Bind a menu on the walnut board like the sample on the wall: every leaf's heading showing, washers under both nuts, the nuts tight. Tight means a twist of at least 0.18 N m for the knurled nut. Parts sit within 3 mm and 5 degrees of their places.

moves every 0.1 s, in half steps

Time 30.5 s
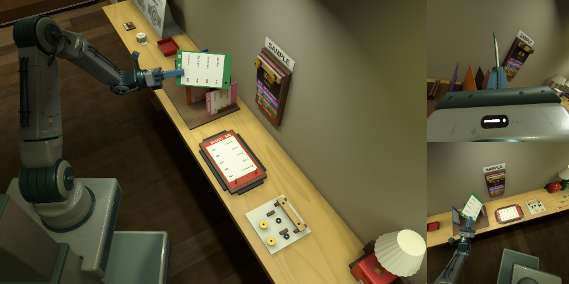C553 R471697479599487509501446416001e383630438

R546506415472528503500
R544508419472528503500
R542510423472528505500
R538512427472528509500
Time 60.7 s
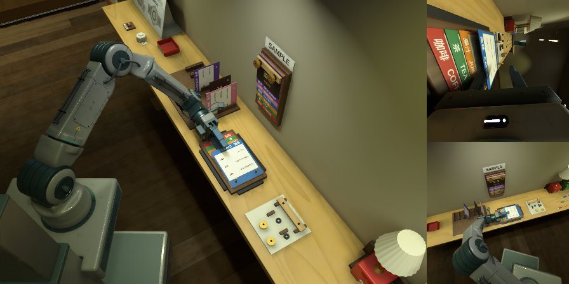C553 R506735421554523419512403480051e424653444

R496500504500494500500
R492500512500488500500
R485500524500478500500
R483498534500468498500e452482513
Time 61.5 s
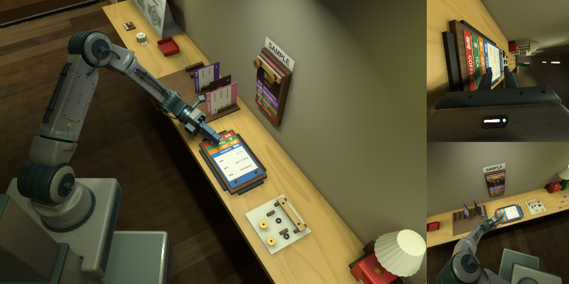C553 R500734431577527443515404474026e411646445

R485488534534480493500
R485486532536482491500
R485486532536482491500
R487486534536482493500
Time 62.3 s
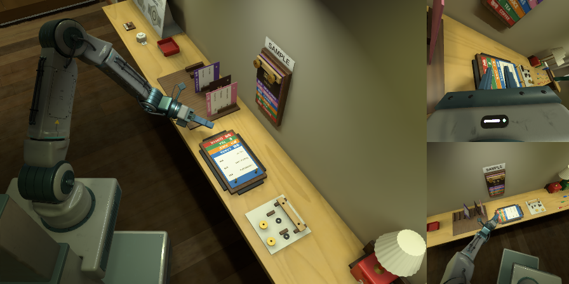C553 R495728445591537482517426435026e398632439

R487488534536482493500
R487486532536482493500
R485486532536482491500
R487486532536482491500
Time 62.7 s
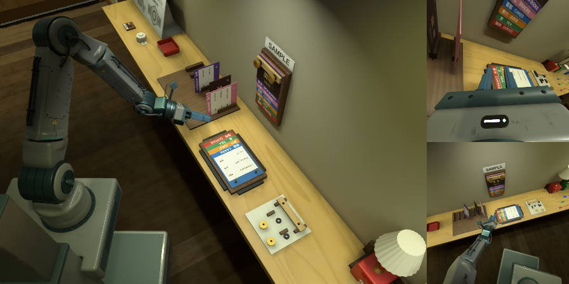C553 R492726451594534502522443421026e397629436

R487486532536482491500
R487486532538482491500
R485486532538482491500
R487486532536482493500
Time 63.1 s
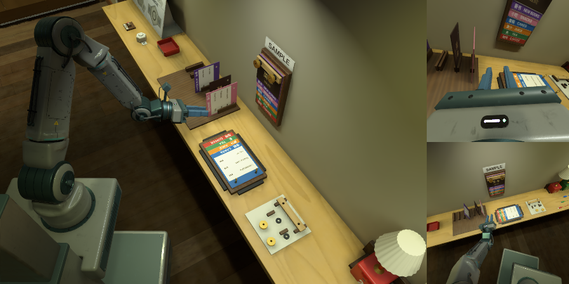C553 R489723458594525522530464412026e399627434

R487486532536482493500
R489486532536482491500
R487488532536482491500
R487488532534482491500
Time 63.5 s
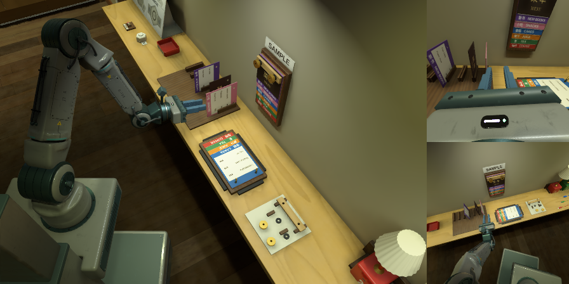C553 R487720464591513538540485410026e402629436

R487488528532484493500
R489490526528486493500
R494492518520490494500
R496496512512492496500
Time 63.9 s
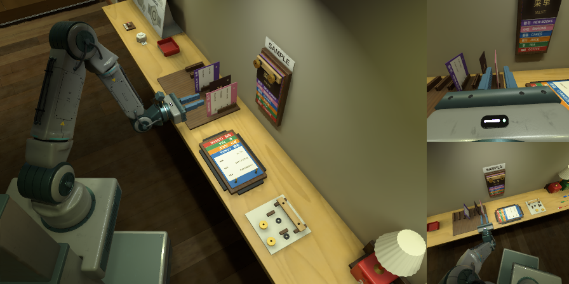C553 R485718469588502547547499412026e405633438

R498498504506496498500
hold
hold
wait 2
R512502510498500498492
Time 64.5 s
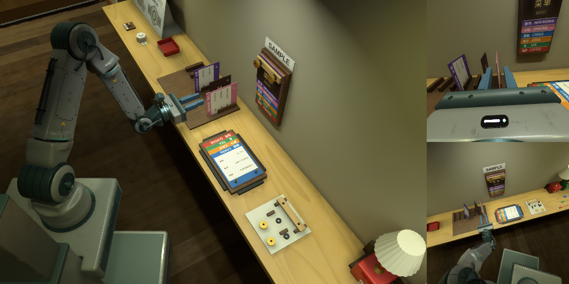C553 R484718469587501549549500413025e405634439

R526504521496500498500
R539506527
R543506525
R545506523
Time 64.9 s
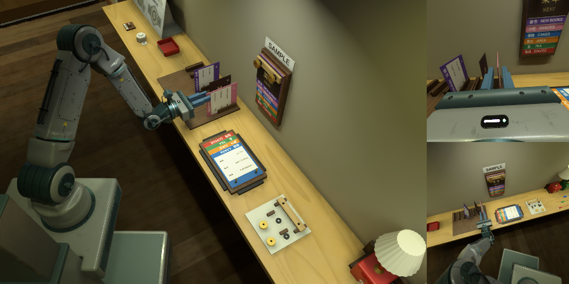C553 R492720474587501548548498413018e408637440

R542506521
R532504517
R520502510
R510500504
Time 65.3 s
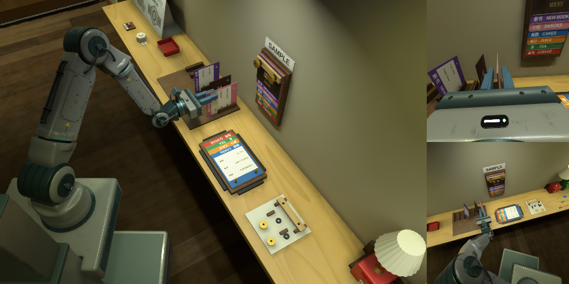C553 R498720477587501548548498413018e411639441

hold
hold
R498500500500500500482
hold
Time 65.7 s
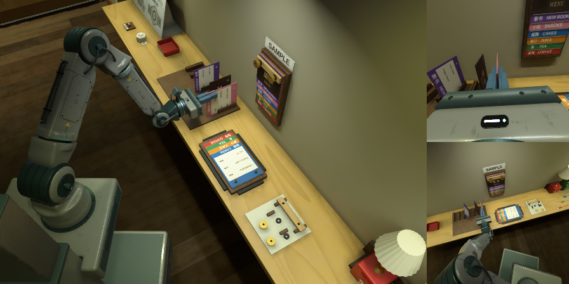C553 R498720477587501548548498413001e411640441

R500500500
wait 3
R500490500
R498480500
R496460498
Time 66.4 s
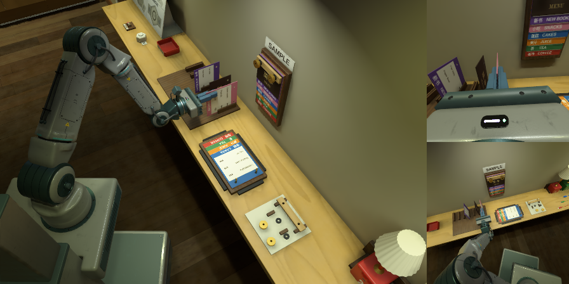C553 R498719477587501548548498413002e411638440

R494446496
R494440496
R494448496
R496470498
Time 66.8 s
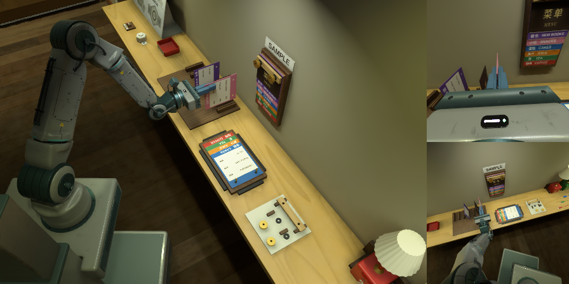C553 R497708477587501549549498413002e407629434

hold
hold
hold
R502500494496504500500
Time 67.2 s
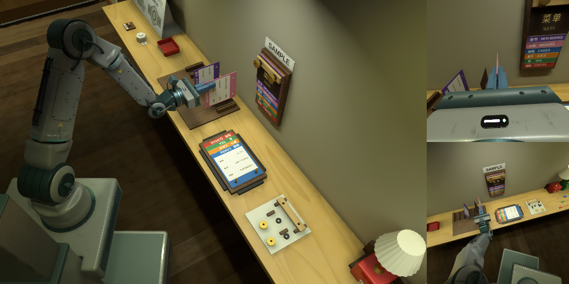C553 R497707476588501548548498413002e407628433

R504500488490508502500
R506500478482514504500
R509500466476520505500
R511500460472524505500
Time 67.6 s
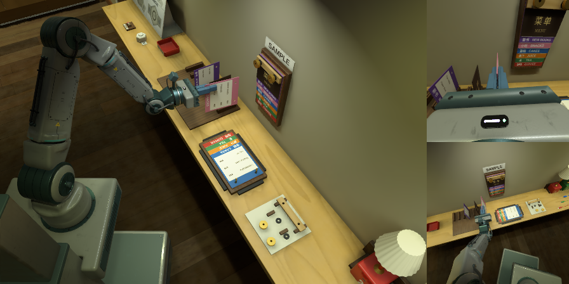C553 R498707471592509538539487409002e404626432

R513502458470524505500e480484488
R513502458470526507500e482488490
R513500456468526507500
R511500458468526507500
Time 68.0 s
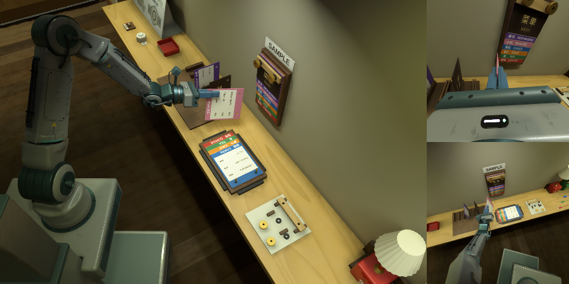C553 R501707463596519519524468408002e400623430

R511502458468526505500
R513504456468526507500
R515506456468526507500
R517506456470526507500
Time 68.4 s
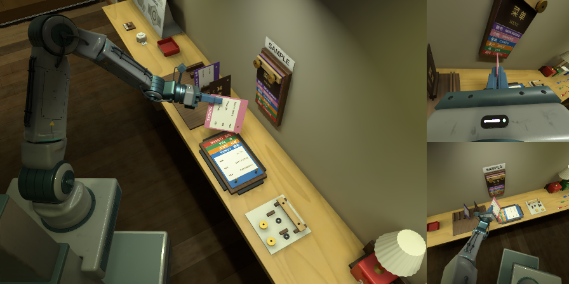C553 R504708454597525496510449415002e397625432

R517508458470526509500
R519510456470526511500
R519514454470524513500
R521516456470524513500
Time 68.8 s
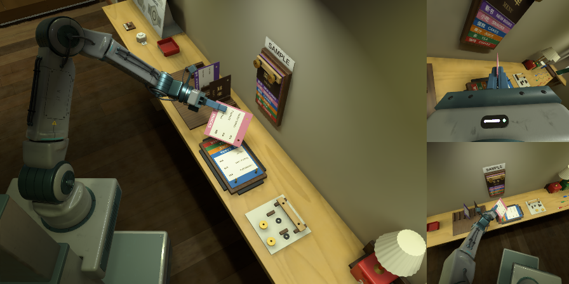C553 R508710445592529474501432427002e399628435

R521516456470524513500
R521518456470524515500
R521518454472524517500
R523522455472524517500
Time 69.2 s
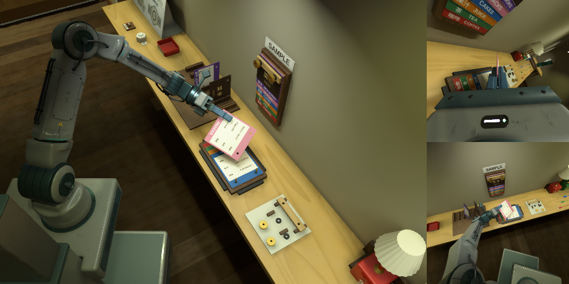C553 R511714438584531455498420440002e407632437

R525524455472524517500
R527526457472524519500
R527524457474524519500
R527526455474524519500
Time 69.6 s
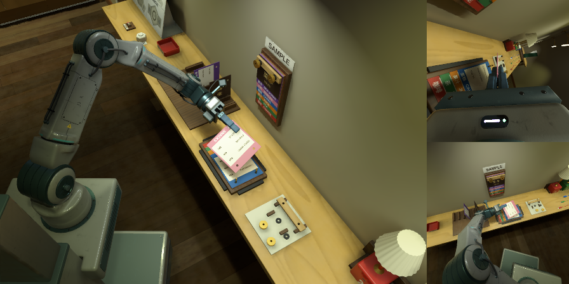C553 R517719428569530434500409459002e418640438

R525528457474524519500
R525532463474524519500
R525536471474524519500
R522540484478520516500
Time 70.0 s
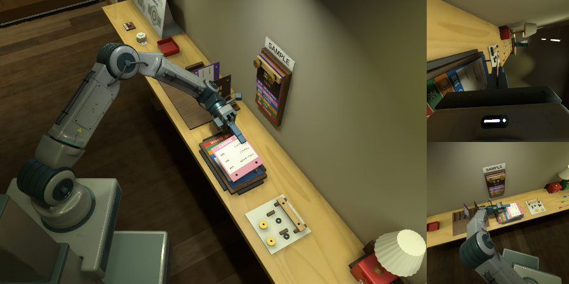C553 R522726421552524418508403476002e430652440

R518538496482516512500
R510526504490508508500
hold
hold
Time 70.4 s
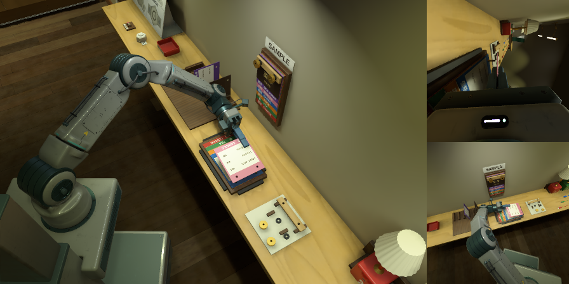C553 R524730421547521414511402482002e436661440

hold
hold
R500504500500502500500
R500508498
R500514498500502500500
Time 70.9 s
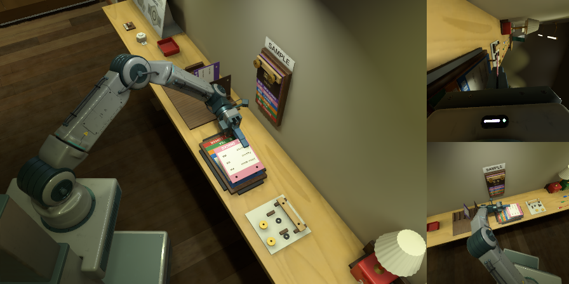C553 R524731421546521414511402482002e437662440

R500514498
R500514500504500502500
R500514500508500502500
R500512498508500504500
